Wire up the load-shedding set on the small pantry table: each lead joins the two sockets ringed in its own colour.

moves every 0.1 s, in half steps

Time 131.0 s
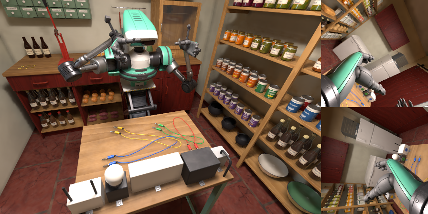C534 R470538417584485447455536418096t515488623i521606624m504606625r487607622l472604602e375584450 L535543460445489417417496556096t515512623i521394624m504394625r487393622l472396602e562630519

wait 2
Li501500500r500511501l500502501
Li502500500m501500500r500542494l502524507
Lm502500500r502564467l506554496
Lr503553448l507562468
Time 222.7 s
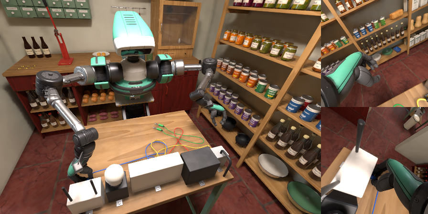C534 R436651331535594501409534477004t511539622i523559626m505557625r490542556l479541551e383576395 L590635413523594475405517474023t515473625i524434626m506434625r490460566l479461559e585581496

hold
hold
hold
R500496497t509536480i497476490m500480489r500501500
R496498508t509533483i497478491m500482490
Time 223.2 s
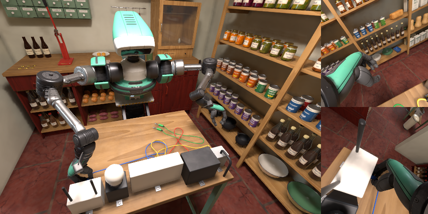C534 R436651332535594500409534477004t511539623i522559626m505557625r490542556l479541551e383576395 L590634413523594475405517474023t515473625i524434626m506434625r490460566l479461559e585581496

R496498508t508531484i498479491m500483491
Rt506530485i499479491m498484491
Rt504526488i497482493m497486493l500501500
Rt505529487i497481492m499485492
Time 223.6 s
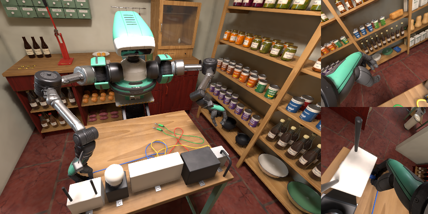C534 R436651332535594500409534476003t514539623i522559626m503556625r490543556l479541551e382576395 L590635413523594475405517474023t515473625i524434626m506434625r490460566l479461559e585581496

Rt505528487
Rt504521492i498484495m499489495r500501499
R497494500t503524490i496483494m496488494
R497494502t503527488i496483493m497488493
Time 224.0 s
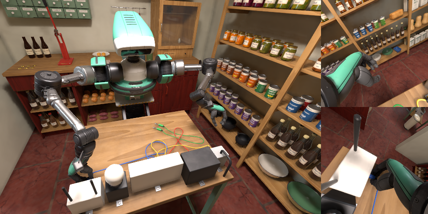C534 R436651332535594500409534476002t514539624i524558626m506554625r490544556l478542551e381576396 L590635413523594475405517474023t515473625i524434626m506434625r490460566l479461559e585581496

R496494505t504528487i496482493m499487493
R496494505
R496494505
hold
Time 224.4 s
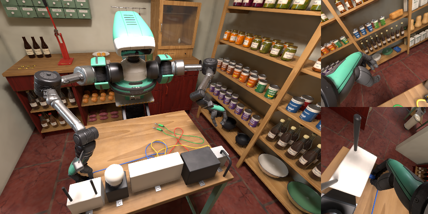C534 R436651333535594500409534476001t514539624i522558626m505553625r490544556l478542551e381576396 L590635412523594475405517474023t515473625i524434626m506434625r490460566l479461559e585581496

hold
R497494502t504524489i499483493m500490494r500499501l501499500
R497494500t502511495i500493496m501499497r500499502l501498503
Rt501494500i501504499m501509500r500496506l501497505
Rt500489501i500508499m501513501r500498509l501498507
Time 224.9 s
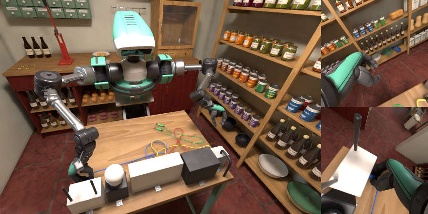C534 R436651333535594500409534476004t515539623i524559626m505556624r490542558l479540553e381576396 L590635413523594475405517474023t515473625i524434626m506434625r490460566l479461559e585581496

Rt500487501i500508499m501512501l500499506
R497494502m501507501r500500504
R493486507t500497500i500502500m501502500r500500502
R488472514i500499501m500499500
